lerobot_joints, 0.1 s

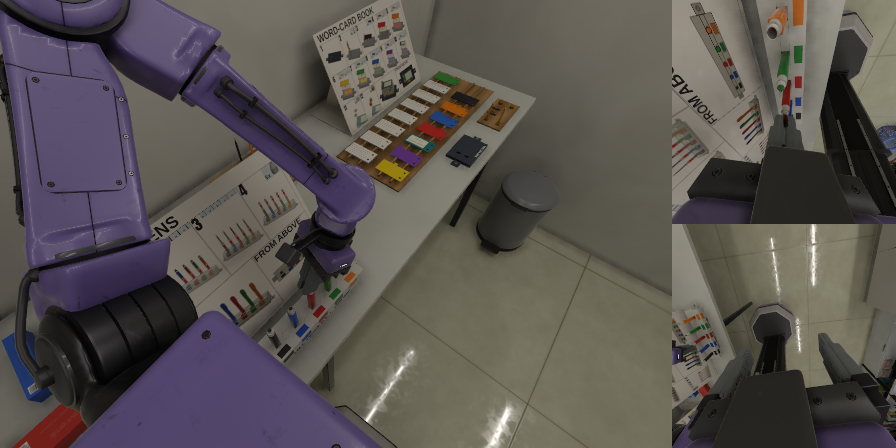R joints 170 40 42 112 -2 -107 80, 380 -188 416, 0 0 -100, 0 -100 0, 94. L joints 147 36 21 136 -33 -73 54, 284 232 143, -35 12 -93, -32 -95 0, 4. Torso joints 767. Base. Head 36 54. Camera 109 43 673, 47 35 -81, 59 -81 0
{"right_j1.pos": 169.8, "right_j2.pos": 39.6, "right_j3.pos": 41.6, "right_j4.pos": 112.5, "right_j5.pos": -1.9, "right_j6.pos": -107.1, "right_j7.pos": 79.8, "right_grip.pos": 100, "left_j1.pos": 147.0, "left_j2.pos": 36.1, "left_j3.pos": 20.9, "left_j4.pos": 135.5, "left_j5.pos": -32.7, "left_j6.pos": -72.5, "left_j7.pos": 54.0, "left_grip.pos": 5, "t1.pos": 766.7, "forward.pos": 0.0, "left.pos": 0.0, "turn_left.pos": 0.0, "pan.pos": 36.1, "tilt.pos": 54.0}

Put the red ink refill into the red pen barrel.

{"right_j1.pos": 169.8, "right_j2.pos": 39.7, "right_j3.pos": 41.6, "right_j4.pos": 112.6, "right_j5.pos": -1.9, "right_j6.pos": -107.1, "right_j7.pos": 79.8, "right_grip.pos": 100, "left_j1.pos": 146.6, "left_j2.pos": 36.1, "left_j3.pos": 20.9, "left_j4.pos": 135.7, "left_j5.pos": -33.5, "left_j6.pos": -71.8, "left_j7.pos": 54.1, "left_grip.pos": 0, "t1.pos": 767.1, "forward.pos": 0.1, "left.pos": 0.0, "turn_left.pos": 0.0, "pan.pos": 35.9, "tilt.pos": 53.9}
